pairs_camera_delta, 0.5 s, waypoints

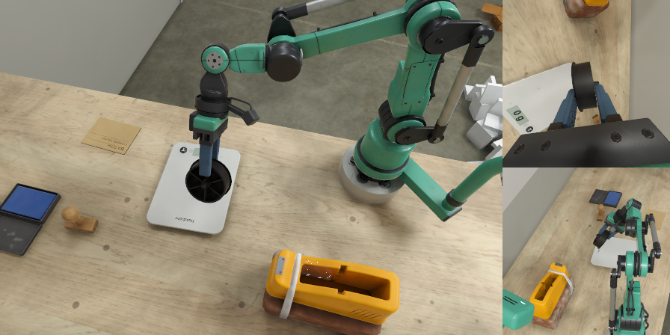R -74 -5 570, -12 89 45, -22 41 -88, 25. Camera 661, -1 -54 -84

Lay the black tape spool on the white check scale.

position x=-52 y=-3 z=+81 rotation rx=-9.4 ry=-2.3 rz=+1.5 grip=-25
